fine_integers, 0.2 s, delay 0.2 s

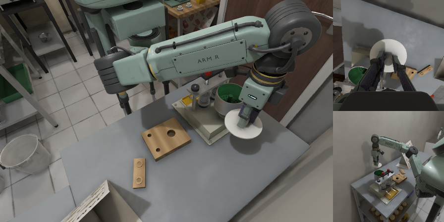R 719 57 206, 0 0 -100, 32 -95 0, 20. Base. Camera 868 -249 609, -56 27 -78, 50 86 -6
71894,5743,20641,30977,5057,55,2002,0,0,0

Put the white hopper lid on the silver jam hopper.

63283,10509,22422,30985,5069,-33,0,-4,-5,0
